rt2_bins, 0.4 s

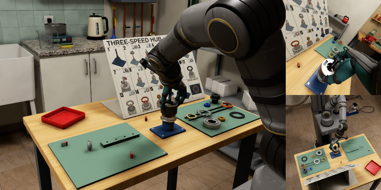R 481 -60 94, 29 5 -96, 4 -100 -4, 47, tips 13 9 104, 19 69 105, 5 68 105. Base. Camera -116 465 422, 77 -54 -36, -56 -83 3

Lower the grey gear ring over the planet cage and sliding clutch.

0 128 128 120 128 128 128 155 128 128 128 128 128 128 128 128 128 128 128 128
